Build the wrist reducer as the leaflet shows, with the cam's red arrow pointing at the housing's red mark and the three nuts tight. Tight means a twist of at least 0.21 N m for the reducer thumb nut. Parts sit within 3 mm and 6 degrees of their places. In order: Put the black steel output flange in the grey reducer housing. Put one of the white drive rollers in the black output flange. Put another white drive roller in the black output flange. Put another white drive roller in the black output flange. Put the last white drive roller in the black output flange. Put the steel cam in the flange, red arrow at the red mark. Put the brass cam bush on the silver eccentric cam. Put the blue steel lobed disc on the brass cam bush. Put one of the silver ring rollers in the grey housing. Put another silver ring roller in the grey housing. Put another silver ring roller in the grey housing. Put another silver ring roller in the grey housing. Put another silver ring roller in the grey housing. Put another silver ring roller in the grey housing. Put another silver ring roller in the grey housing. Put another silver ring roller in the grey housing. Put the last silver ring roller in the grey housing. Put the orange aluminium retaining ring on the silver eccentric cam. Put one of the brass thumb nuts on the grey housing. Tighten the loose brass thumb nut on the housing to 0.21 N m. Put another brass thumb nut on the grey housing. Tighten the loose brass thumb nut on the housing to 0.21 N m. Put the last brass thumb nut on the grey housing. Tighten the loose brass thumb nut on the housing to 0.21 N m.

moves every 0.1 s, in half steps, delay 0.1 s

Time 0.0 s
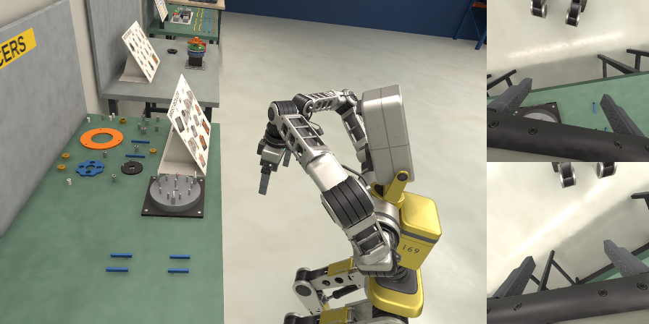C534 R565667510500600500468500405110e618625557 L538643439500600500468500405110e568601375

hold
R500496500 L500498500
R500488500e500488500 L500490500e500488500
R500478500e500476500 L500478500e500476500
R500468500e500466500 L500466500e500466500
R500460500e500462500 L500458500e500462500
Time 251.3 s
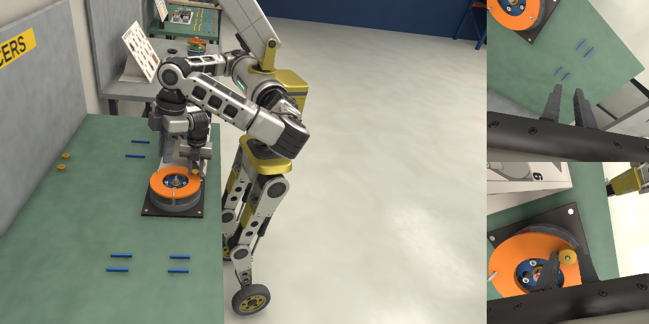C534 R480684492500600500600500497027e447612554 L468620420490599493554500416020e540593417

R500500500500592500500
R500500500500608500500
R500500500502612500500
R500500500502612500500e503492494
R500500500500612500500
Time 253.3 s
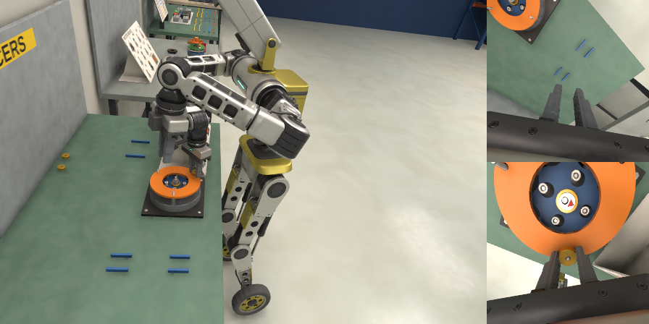C534 R480684492500600500437500578025e447612554 L468620420490599493554500416020e540593417

R500498498500612500500
R500498498500612500500
R500498498500612500500
R500498498502612500500
R500498498502606500500
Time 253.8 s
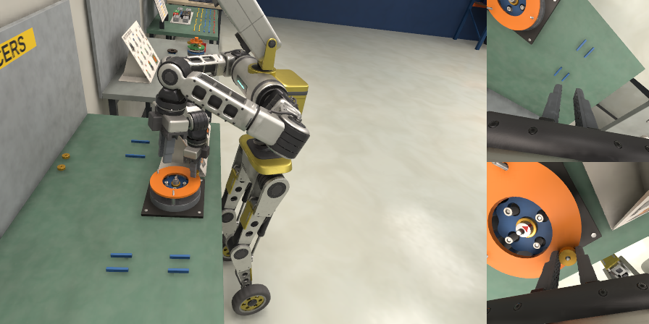C534 R480684492500600500536500593025e447612554 L468620420490599493554500416020e540593417

R500498498500568500500
hold
R500498498500504500500
hold
hold
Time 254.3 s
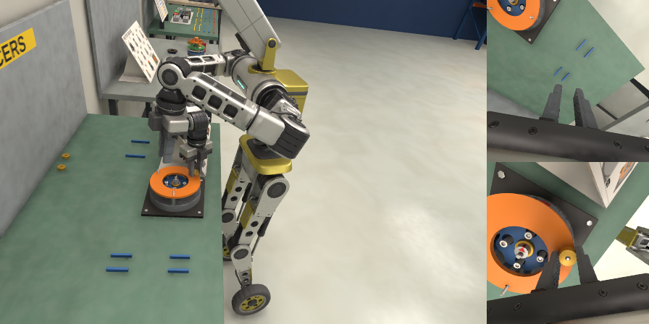C534 R480684492500600500570500571025e447612554 L468620420490599493554500416020e540593417

R500498498500490500510
R500498498500476500509
R500500500500442500500
R500500500500408500500
R500500500500392500500
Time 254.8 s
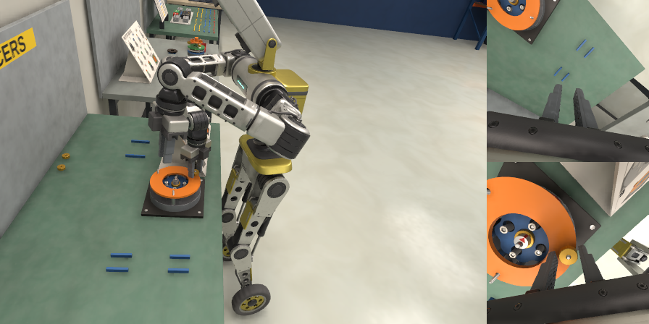C534 R480684492500600500545500589034e447612554 L468620420490599493554500416020e540593417

R500500500500388500500
R500500500500386500500
R500500500500388500500
R500500500500388500500
R500500500500388500500
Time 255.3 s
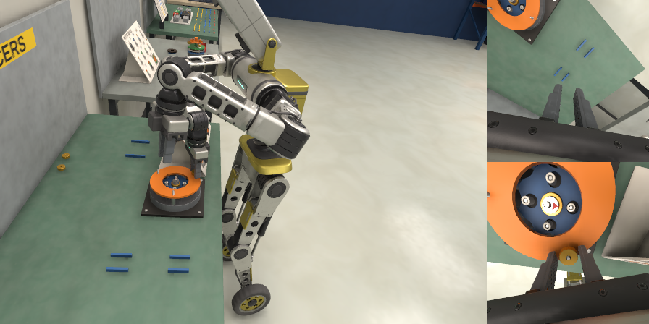C534 R480684492500600500446500584034e447612554 L468620420490599493554500416020e540593417

R500500500500388500500
R500500500500388500500
R500500500500386500500
R500500500500386500500
R500500500500388500500
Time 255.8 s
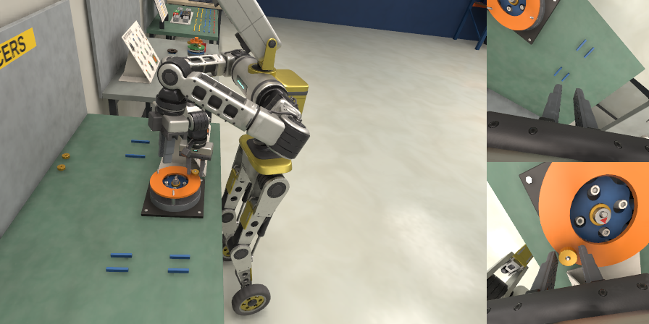C534 R480684492500600500400500495034e447612554 L468620420490599493554500416020e540593417

R500500500500388498500
R500500500500388498500
R500500500500388500500
R500500500498388500500
R500500500500388500500
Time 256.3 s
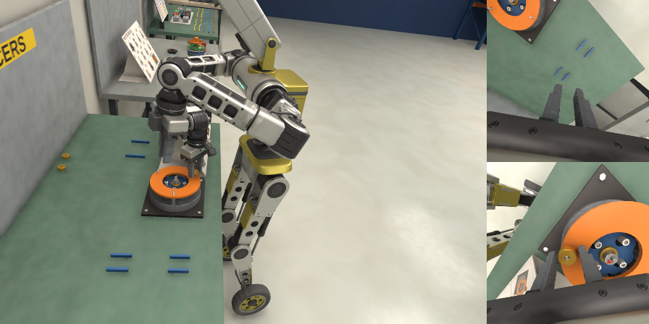C534 R480684492500600500453500411034e447612554 L468620420490599493554500416020e540593417

R500500500500388500500
R500500500500388500500
R500500500500388500500
R500500500500386500500
R500500500500386500500
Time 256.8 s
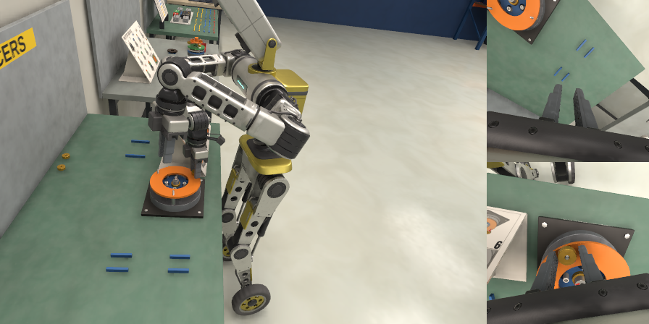C534 R480684492500600500553500415034e447612554 L468620420490599493554500416020e540593417

R500500500500388500500
R500500500500388500500
R500500500500396500500
R500500500500434500500
R500500500500476500500
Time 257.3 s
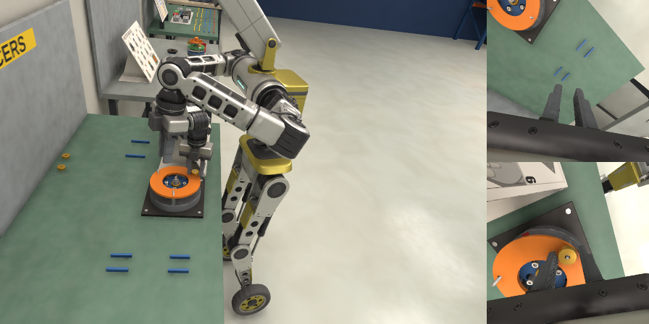C534 R480684492500600500600500497034e447612554 L468620420490599493554500416020e540593417

hold
hold
R500500500500508500481
R500500500500522500500
R500500500500558500500
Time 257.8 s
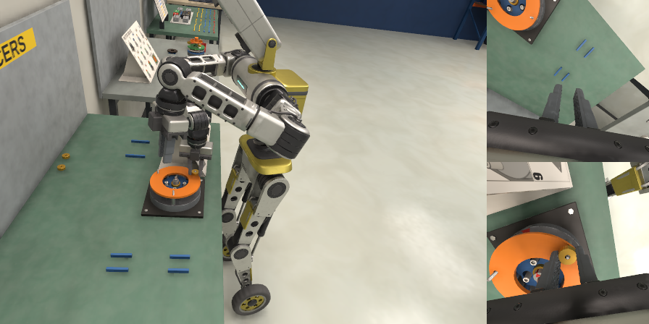C534 R480684492500600500600500497025e447612554 L468620420490599493554500416020e540593417

R500500500500592500500
R500500500500608500500
R500500500500612500500
R500500500500612500500e500496500
R502500500500612500500
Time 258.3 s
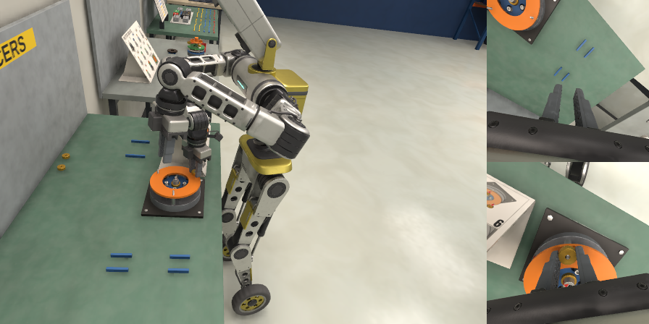C534 R480684492500600500562500421025e447612554 L468620420490599493554500416020e540593417

R502500498500614500500
R502500498500614500500
R502500498500612500500
R502500498500612500500
R502500498500612500500
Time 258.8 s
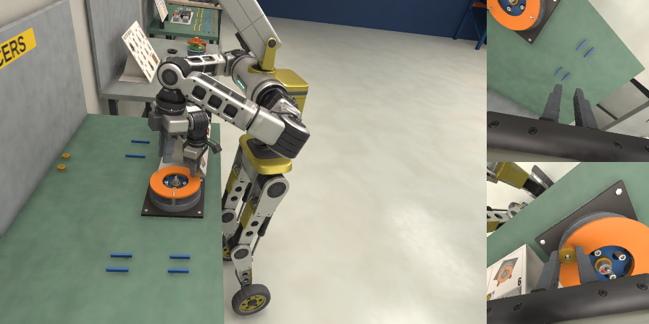C534 R480684492500600500463500407025e447612554 L468620420490599493554500416020e540593417

R502500498500612500500
R501500496500612500500
R501500496500612500500
R501500496500614500500e500494500
R501500496500614500500
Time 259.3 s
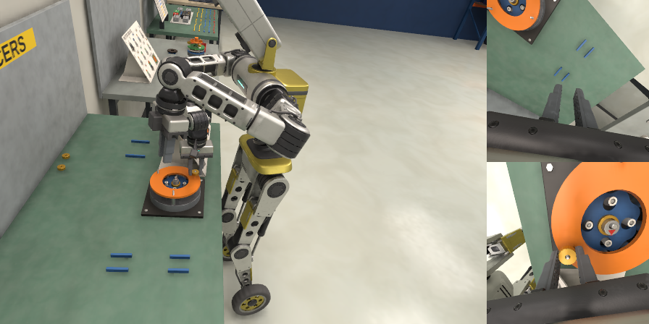C534 R480684493500600500401500485025e447612554 L468620420490599493554500416020e540593417

R501500496500612500500
R501500496500612500500
R499500496500612500500
R499500496500612500500
R498500498500614502500
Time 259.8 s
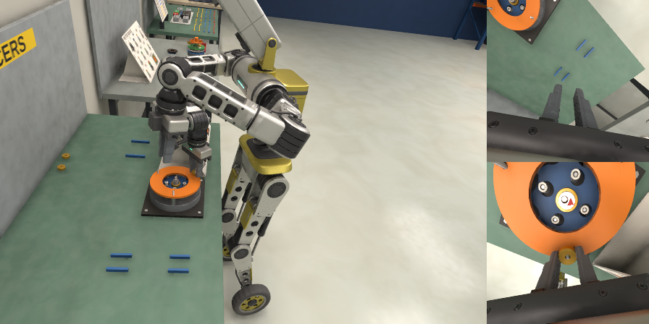C534 R480684492500600500437500578025e447612554 L468620420490599493554500416020e540593417

R498498498500614502500
R498498498500612500500
R498498498500612500500
R498498498500614500500
R498498498500606500500
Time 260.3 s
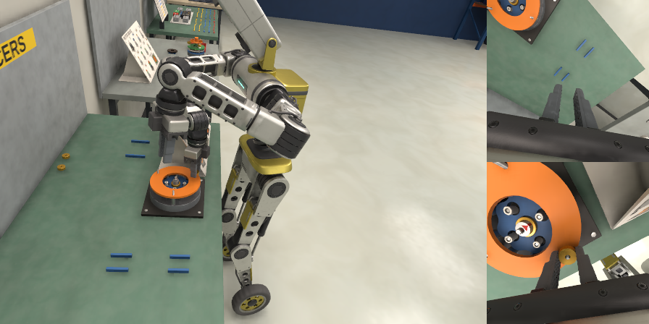C534 R480684492500600500536500593025e447612554 L468620420490599493554500416020e540593417

R498498500500566500500
R498498500500524500500
hold
hold
R498498500500492500510
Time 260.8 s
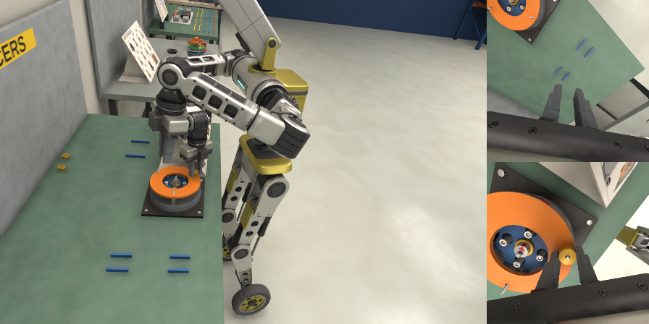C534 R480684492500600500570500572025e447613554 L468620420490599493554500416020e540593417

R498498500500478500509
R500500500502442500500
R502500500500408500500
R502500500500392500500
R500500500500388500500
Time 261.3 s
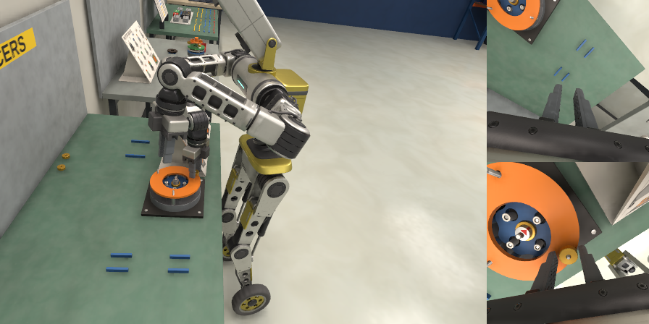C534 R480684492500600500526500596034e447612554 L468620420490599493554500416020e540593417

R500502500500386500500
R500502500500388500500
R500500500500388500500
R500500500500388500500
R500500500500388500500
